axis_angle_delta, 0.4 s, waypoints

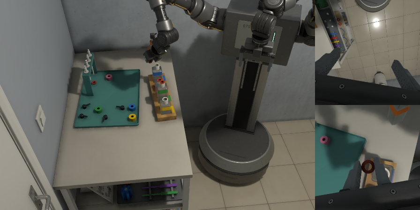R 276 -544 172, -35 -47 -81, -80 60 1, 27. L 456 23 399, 0 0 -100, 0 100 0, 110. Base. Camera 1636 48 1289, -65 -27 -71, -35 94 -4

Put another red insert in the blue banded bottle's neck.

right position: -1.6 3.0 -0.7; rotation: -0.29 0.16 -0.94 7.5; gripper: 0.0
left position: 0.0 0.0 0.0
base: 0.0 0.0 0.0
